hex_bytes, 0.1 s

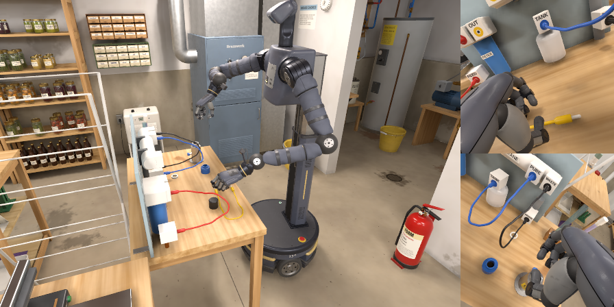R -136 495 1382, 6 99 -13, -91 0 -41, 8, tips 18 30 106, 18 64 108, 6 43 74, -10 41 66, -21 40 60. L -60 721 1069, -42 90 11, 83 34 44, 9, tips 17 -30 106, 18 -64 108, 6 -43 74, -10 -40 66, -21 -39 59. Base. Camera 766, 0 45 89, 100 1 0

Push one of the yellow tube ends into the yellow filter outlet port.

800800800800800800EA280080080080080080080080080080080080080080080080F829880800800800E92800800800800800800800800800800800800800800800800800800
